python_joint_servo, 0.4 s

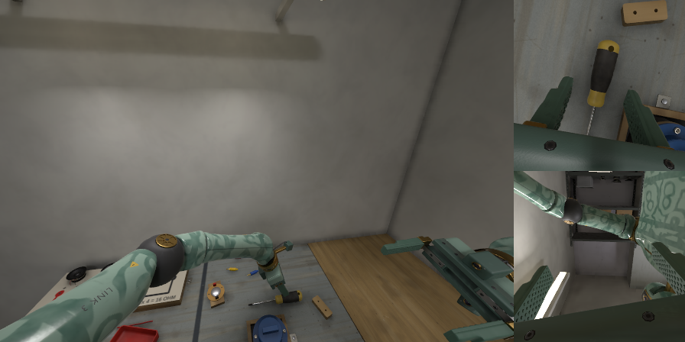R joints 37 51 -19 102 -69 105 -113, 376 -197 421, -30 95 -7, -92 -31 -24, 110. L joints 81 8 -112 51 121 -48 159, 584 14 91, 16 -39 -91, -94 -35 -1, 57. Torso joints 410. Base. Camera 134 18 688, 92 18 -35, 20 -98 0
right.servo_j([0.645, 0.885, -0.333, 1.772, -1.204, 1.828, -1.971])
right.gripper.move(0.110)
left.servo_j([1.408, 0.136, -1.955, 0.895, 2.113, -0.832, 2.775])
left.gripper.move(0.057)
torso.move(0.410)
base.move(0.000, 0.000, 0.000)

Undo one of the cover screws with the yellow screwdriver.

right.servo_j([0.646, 0.885, -0.332, 1.773, -1.203, 1.827, -1.969])
left.servo_j([1.348, 0.113, -1.968, 0.820, 2.147, -0.801, 2.667])
left.gripper.move(0.048)
